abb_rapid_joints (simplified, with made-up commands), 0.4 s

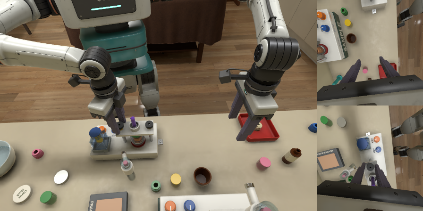R joints 96 18 -103 94 -85 79 -163, 446 -41 163, 0 0 -100, -85 53 0, 38. L joints 104 40 -115 67 106 -80 101, 573 324 197, 0 0 -100, -98 21 0, 72. Torso joints 408. Base. Camera 819 29 663, -64 13 -76, 24 97 -4
T_ROB_R: MoveAbsJ [95.7,18.4,-102.7,94.2,-85.3,78.8,-163.3], v10, fine, tool0;
T_ROB_R: g_MoveTo 37.7;
T_ROB_L: MoveAbsJ [103.9,39.7,-115.2,67.3,106.3,-79.6,101.3], v10, fine, tool0;
T_ROB_L: g_MoveTo 72.4;
Set_torso [408.4];
Set_base [0.0,0.0,0.0];

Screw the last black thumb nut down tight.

T_ROB_R: MoveAbsJ [95.6,18.4,-102.7,94.1,-85.3,78.8,-163.4], v10, fine, tool0;
T_ROB_R: g_MoveTo 20.7;
Set_base [-0.2,0.0,0.0];
